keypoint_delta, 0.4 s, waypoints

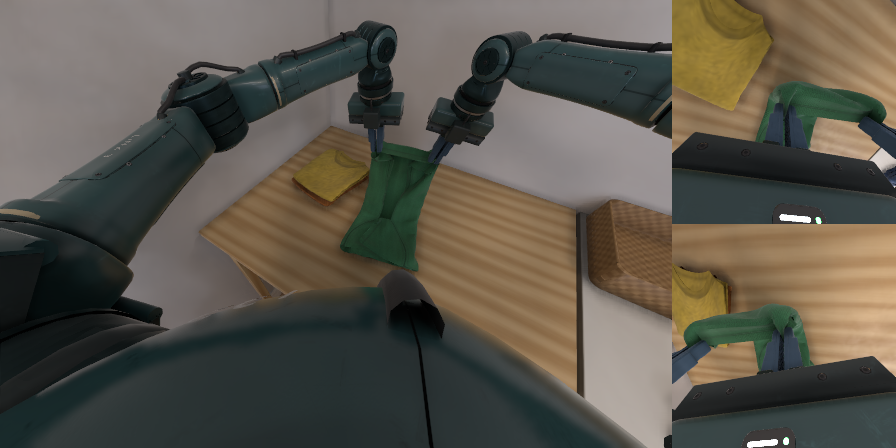R 236 326 449, -10 98 15, 94 14 -31, 4. L 102 327 495, 17 98 6, 93 -14 -34, 5. Base. Head 14 53. Camera 1276, 0 79 61, 100 0 0

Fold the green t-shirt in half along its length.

R510541524514494528505493531 L509541523514493527506494532 B500500500
